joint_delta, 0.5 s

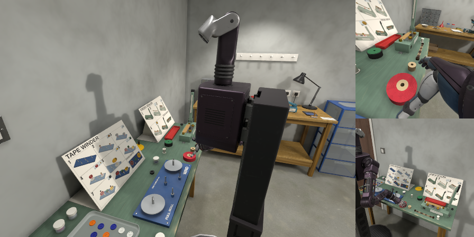R joints -42 29 -9 126 -35 -69 135, 255 -301 60, 55 5 -83, 9 -100 0, 81, tips 13 -27 93, 18 105 94, 3 106 95, -10 106 92, -25 102 74. Torso joints 792. Base. Camera -87 598 686, 43 -82 -38, -89 -46 1

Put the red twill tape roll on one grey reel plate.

R569475481409494533500500t500506505i500491507m500491507r500491507l501492508 B500500500
